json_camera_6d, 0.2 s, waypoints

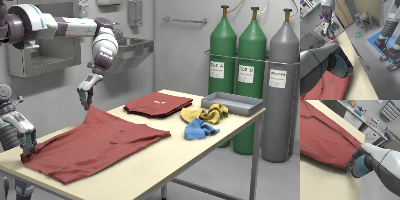R -512 210 1774, 0 96 29, 81 17 -57, 0, tips 22 54 151, 30 72 154, 5 68 153. L -326 30 2200, -1 95 31, 57 -25 79, 0, tips 20 -49 153, 26 -61 154, 5 -62 155. Base. Camera 764, 0 -96 -29
{"right": {"position": [-0.512, 0.210, 1.774], "rotation": [0.592, -0.231, 0.772, 0.806, 0.170, -0.567], "gripper": 0.000, "thumb": [0.022, 0.054, 0.151], "index": [0.030, 0.072, 0.154], "middle": [0.005, 0.068, 0.153]}, "left": {"position": [-0.326, 0.030, 2.200], "rotation": [-0.825, -0.180, 0.536, 0.566, -0.248, 0.787], "gripper": 0.000, "thumb": [0.020, -0.049, 0.153], "index": [0.026, -0.061, 0.154], "middle": [0.005, -0.062, 0.155]}, "base": [0.000, 0.000, 0.000]}

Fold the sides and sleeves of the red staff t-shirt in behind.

{"right": {"position": [-0.511, 0.205, 1.771], "rotation": [0.592, -0.231, 0.772, 0.806, 0.170, -0.567], "gripper": 0.000, "thumb": [0.024, 0.071, 0.143], "index": [0.029, 0.055, 0.147], "middle": [0.006, 0.062, 0.150]}, "left": {"position": [-0.317, 0.011, 2.187], "rotation": [-0.824, -0.197, 0.531, 0.566, -0.245, 0.788], "gripper": 0.001, "thumb": [0.024, -0.076, 0.142], "index": [0.029, -0.044, 0.147], "middle": [0.007, -0.052, 0.149]}, "base": [0.000, 0.000, 0.000]}
